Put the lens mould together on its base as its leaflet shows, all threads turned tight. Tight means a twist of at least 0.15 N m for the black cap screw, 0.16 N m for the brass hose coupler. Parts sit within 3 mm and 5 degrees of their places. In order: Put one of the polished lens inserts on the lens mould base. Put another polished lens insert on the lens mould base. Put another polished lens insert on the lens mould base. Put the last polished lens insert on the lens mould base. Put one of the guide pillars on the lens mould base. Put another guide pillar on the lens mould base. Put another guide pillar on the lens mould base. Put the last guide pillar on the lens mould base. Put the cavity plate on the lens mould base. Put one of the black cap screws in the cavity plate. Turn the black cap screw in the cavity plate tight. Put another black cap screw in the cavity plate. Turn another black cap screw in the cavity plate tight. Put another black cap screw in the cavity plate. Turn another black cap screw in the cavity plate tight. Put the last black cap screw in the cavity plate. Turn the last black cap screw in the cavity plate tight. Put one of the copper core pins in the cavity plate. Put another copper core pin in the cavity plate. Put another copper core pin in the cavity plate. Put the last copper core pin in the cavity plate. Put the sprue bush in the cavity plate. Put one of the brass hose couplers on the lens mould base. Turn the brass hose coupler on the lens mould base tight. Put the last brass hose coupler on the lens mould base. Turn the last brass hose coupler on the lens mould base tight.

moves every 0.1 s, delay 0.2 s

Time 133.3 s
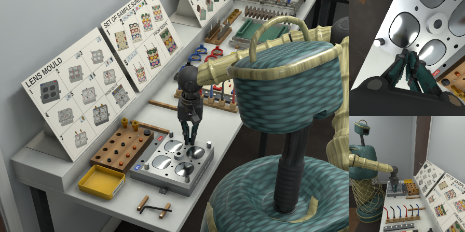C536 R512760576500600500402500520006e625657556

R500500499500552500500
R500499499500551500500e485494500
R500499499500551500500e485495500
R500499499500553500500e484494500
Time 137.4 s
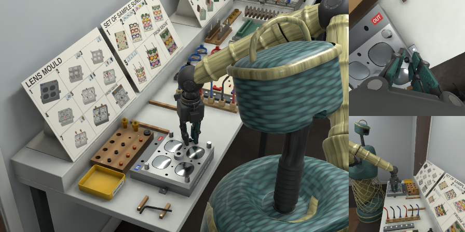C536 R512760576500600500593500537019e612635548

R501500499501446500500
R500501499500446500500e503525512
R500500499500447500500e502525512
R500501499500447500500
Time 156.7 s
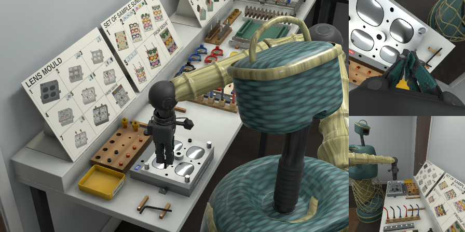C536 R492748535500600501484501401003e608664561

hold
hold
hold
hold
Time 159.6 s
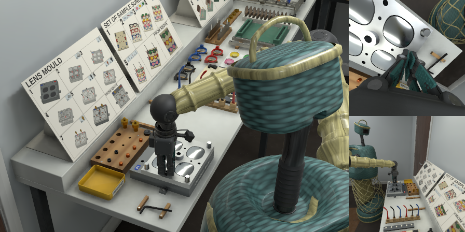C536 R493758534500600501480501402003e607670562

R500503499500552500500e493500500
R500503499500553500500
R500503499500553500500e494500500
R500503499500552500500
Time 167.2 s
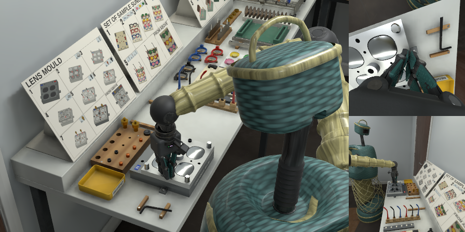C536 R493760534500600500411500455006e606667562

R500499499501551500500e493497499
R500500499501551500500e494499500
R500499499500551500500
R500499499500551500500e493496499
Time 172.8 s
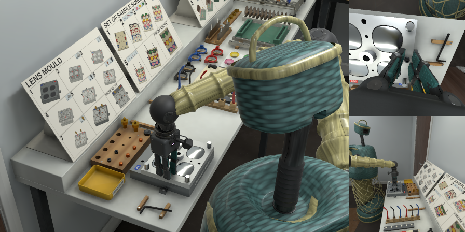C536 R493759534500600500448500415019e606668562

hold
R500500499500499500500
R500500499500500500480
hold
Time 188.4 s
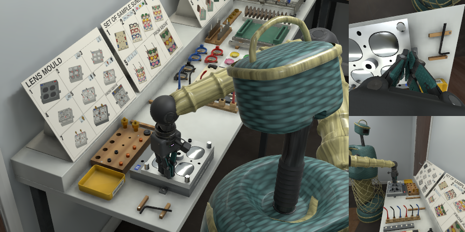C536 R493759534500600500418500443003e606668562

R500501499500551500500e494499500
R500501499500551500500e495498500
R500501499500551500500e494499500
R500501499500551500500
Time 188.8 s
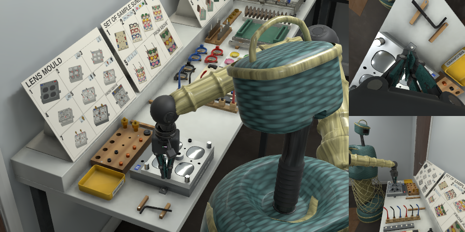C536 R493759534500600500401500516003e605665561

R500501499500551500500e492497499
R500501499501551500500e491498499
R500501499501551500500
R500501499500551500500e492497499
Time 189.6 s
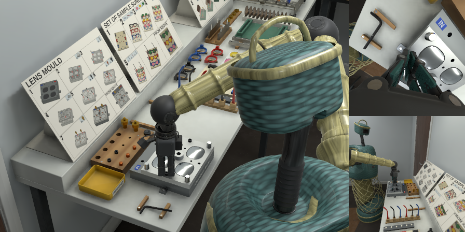C536 R493760534500600500511500599003e603658559

R500501499500551500500e491495498
R500501499500551500500e490495498
R500501499500551500500e490495498
R500501499500552500500e490495498
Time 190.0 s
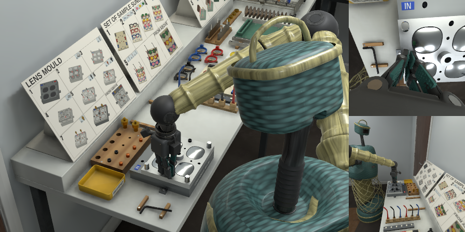C536 R493760534500600500577500564003e602653557

R500501499500553500500e490494497
R500501499500553500500e489493496
R500501499500554500500e488492496
R500501499500551500500e488492496
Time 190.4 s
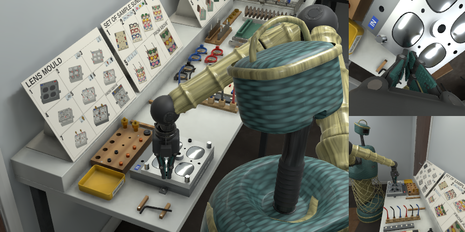C536 R493760534500600500600500492004e600647555

R500501499501533500500
hold
R500501499500504500500
hold
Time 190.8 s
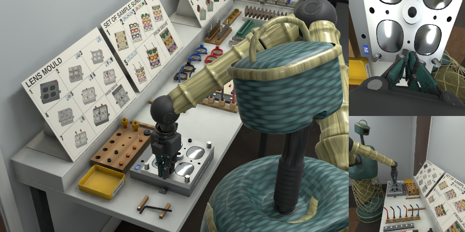C536 R493760534500600500580500440005e597641552

R500501499500502500518
hold
R499500499500501500500
R500499499500496500500
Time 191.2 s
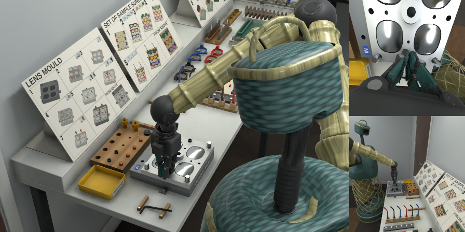C536 R493760534500600500580500439008e597641552

R500497499500491500500e499510505
R500492499500493500500
R500489499
R500492499
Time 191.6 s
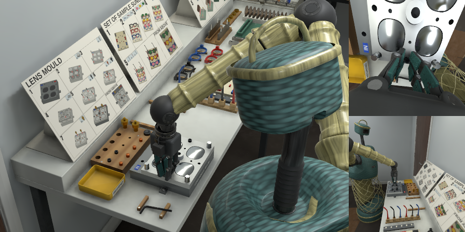C536 R493760534500600500585500447021e597642552

hold
R500501499
hold
R500499499500498500500
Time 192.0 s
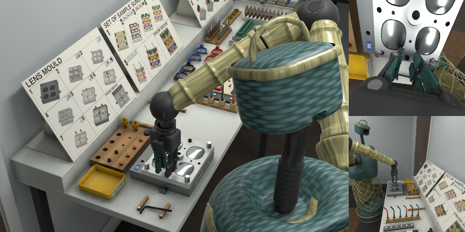C536 R492756534500600500585500447024e598640552

R494493504501486500500e496512506
R486488510501473500500e494516508
R474491519500463500500e483523511
R463497527500458500497e472528512
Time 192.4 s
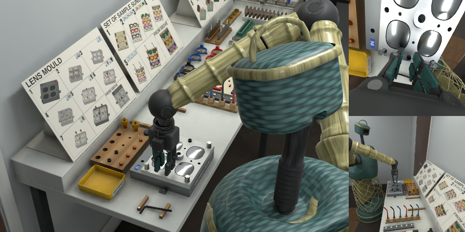C536 R491754536500600501591500459024e598641552

R457501530500456500500e466532512
R457501531501455500500e465533510
R458500531501455501500e463532508
R458500531501456501500e462532506
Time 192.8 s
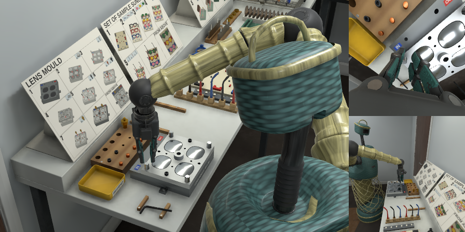C536 R475753548500600500598500521021e590650556

R459501530501456501500e461533505
R461503528501457501500e460530502
R470508522501467501500e466528501
R479514515501479500500e473528501
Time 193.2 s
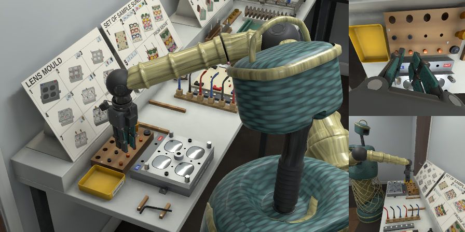C536 R457753561500600499564500576021e576660558

R489519507501489501500
R497520502
R501514499
hold
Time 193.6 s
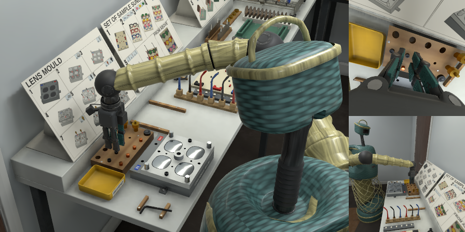C536 R449759567500600499541500591021e567668558

hold
hold
hold
hold
hold
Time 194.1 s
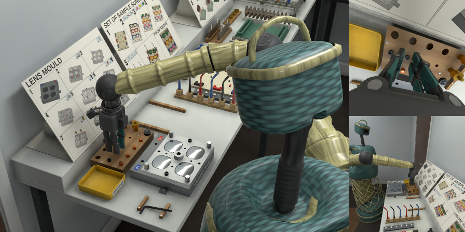C536 R449761567500600500541500591021e567670558

R501508499
R501514499500501500479
R501512499
hold
R501501499
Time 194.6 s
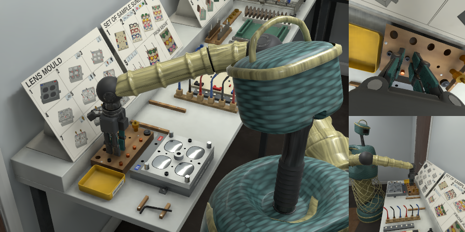C536 R449764567500600500541500591018e566671559

hold
hold
R501488499e495506500
R501475499500497499500e497500499
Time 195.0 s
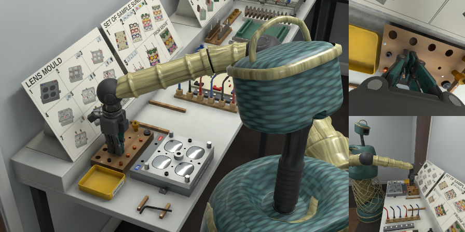C536 R449765567500600500542500591003e566671559

R505467499500483500500e501497500
R509469498500467500500e505498501
R513480498500456500500e509507504
R515491497500451500500e510511505
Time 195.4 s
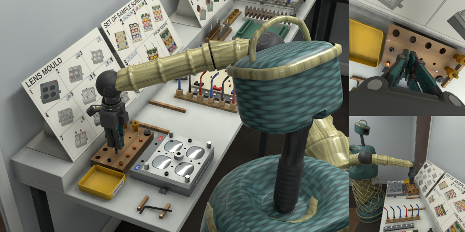C536 R450756567500600500532500595003e569668558

R518497497500450500500e512514506
R521497496500449499500e514514506
R522497496500449499500e515514506
R522498496500449500500e515514506
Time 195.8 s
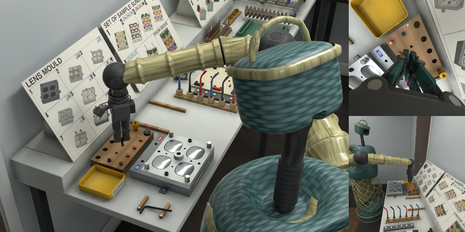C536 R456750566499600500463500593003e577668560

R522498497500449500500e516513505
R522497496500449500500e515512504
R522497496500449499500e515513504
R522497496500449499500e515513504
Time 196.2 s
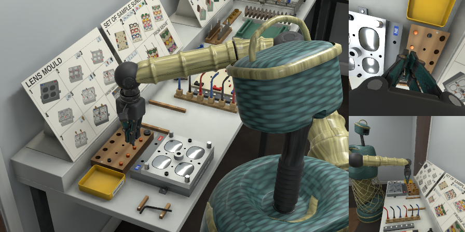C536 R466749565500600500409499542003e587671562

R522498496500449499500e515512503
R522498496500449500500e515513503
R521498496499450500500e515513503
R520499497499452499500e513511502
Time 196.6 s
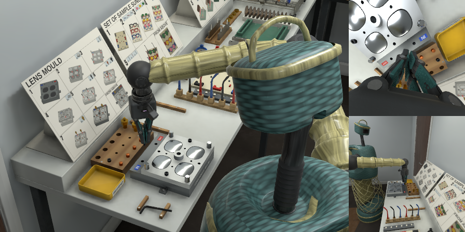C536 R475748564500600501406500467003e596674564

R516501497500458499500e509509501
R512503497500467500500e505511502
R508509498500482500500
R505516498
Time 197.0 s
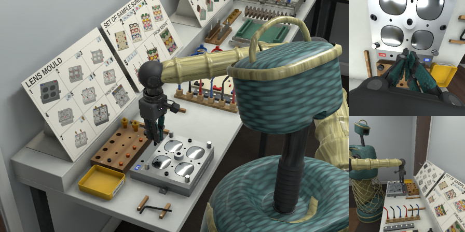C536 R483748563500600500449500414003e605676564

R502513498
R501504499500500500500
hold
hold
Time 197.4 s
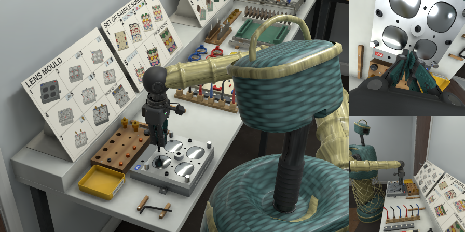C536 R486752563500600500463500407003e607679564

hold
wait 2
R499502499
R499505499
R500507499
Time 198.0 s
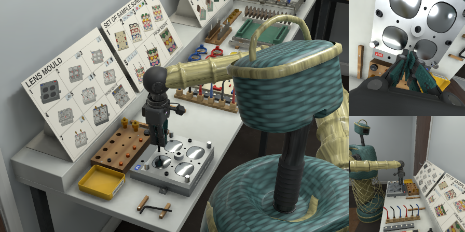C536 R486752563500600500464500407003e607679564

R500506499
hold
R500502498
hold
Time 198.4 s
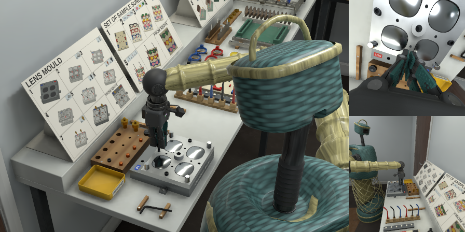C536 R486754563500600500464500407003e607679565

hold
R500505499
R500509499e493513502
R500510499
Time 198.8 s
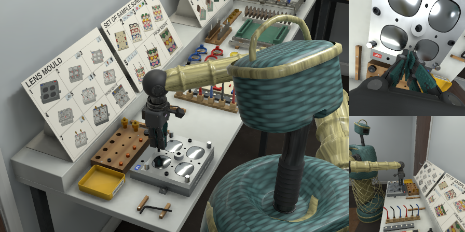C536 R486755563500600500464500407003e607680565

R501508499
R501504499
hold
hold
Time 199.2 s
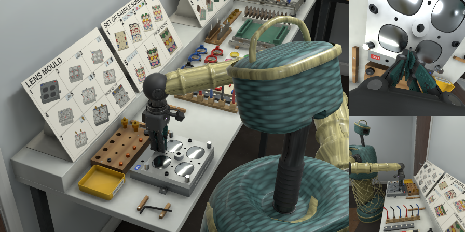C536 R486758563500600500463500407003e607682565

hold
R500502499500503500500
R500502499500521500500e492504501
R500502499500541500500e493504501
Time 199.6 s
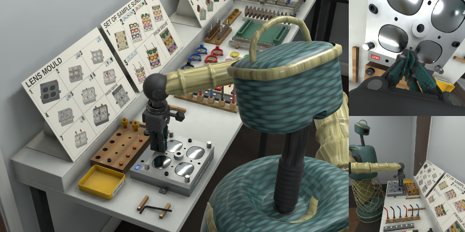C536 R486758563500600500463500407003e607682565

R500502499500551500500
R500502499500552500500e492500500
R500502499500552500500e493503501
R500502499500553500500
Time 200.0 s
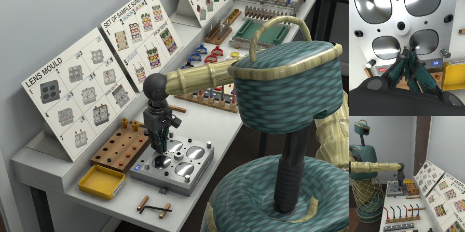C536 R486758563500600500417500444003e606680565

R500502499500553500500e491499500
R500502499500552500500e491501500
R500502499500552500500e491503501
R500502499500552500500e491501501
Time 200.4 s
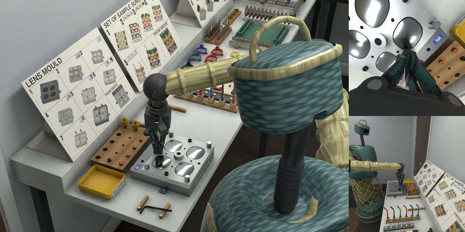C536 R486758563500600500402500518003e606678564

R500502499500552500500e491499500
R500502499500552500500e491500500
R500502499500552500500e491502501
R500502499500552500500
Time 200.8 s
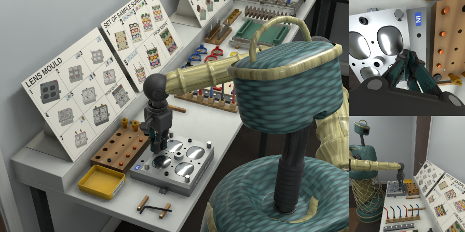C536 R486758563500600500442500582003e606676564

R500502499500553500500e490499500
R500502499500553500500e491501500
R500502499500552500500e491500500
R500502499500552500500e490499500
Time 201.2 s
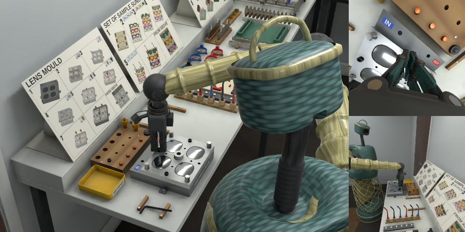C536 R486758563500600500517500599003e605673563

R500502499500552500500
R500502499500552500500e490499500
R500502499500552500500
R500502499500552500500e491499500
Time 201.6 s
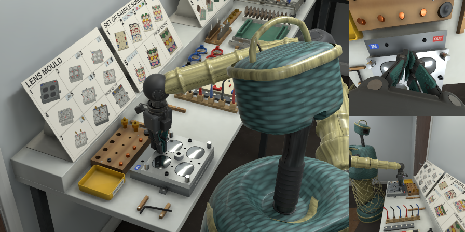C536 R486758563500600500581500559003e604669562

R500502499500552500500e490499500
R500502499500552500500e490499500
R500502499500552500500e490498500
R500502499500552500500e490498500
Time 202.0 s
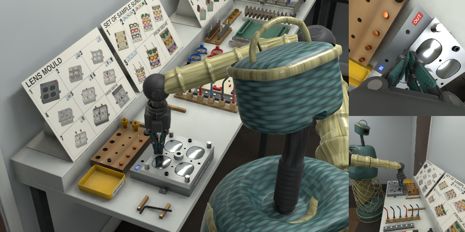C536 R486759563500600500599500485003e603666562

R500502499500551500500
R500502499500536500500e490500500
R500502499500516500500
hold
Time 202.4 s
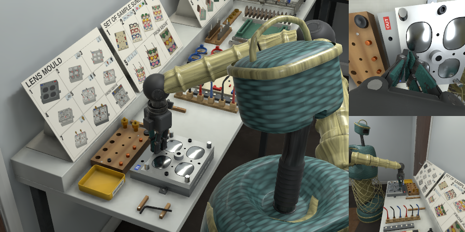C536 R486759563500600500563500422003e602661560

hold
R500502499500499500514
hold
hold
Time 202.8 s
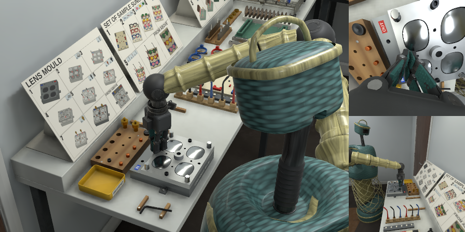C536 R486759563500600500557500418003e601661560

hold
hold
R500500498501485500500
R500500499501464500500e495514504
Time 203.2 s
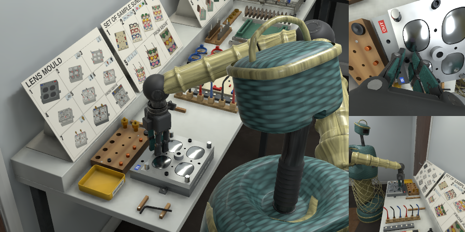C536 R486759563500600500557500418020e601661560

R500500499500452500500
R501501499500449500500e497518505
R500500499500449500500e497517505
R500500499500449500500e496518505
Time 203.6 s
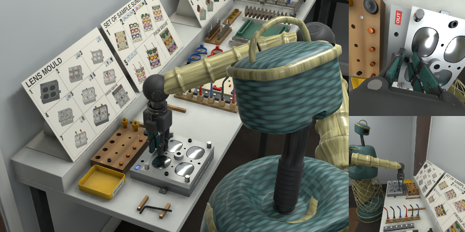C536 R486759563500600500591500458020e602663561

R500500499500449500500e496518505
R500501499500449500500
R501501499500448500500e494513503
R500500498500448500500e495516504
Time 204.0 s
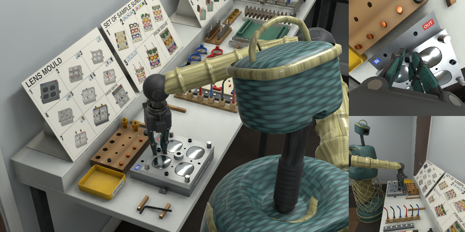C536 R486759563500600500594500533020e604668562

R500500498500449500500
R500501499500449500500e494513503
R500501499501449500500e495515503
R501501499501449500500e495514503
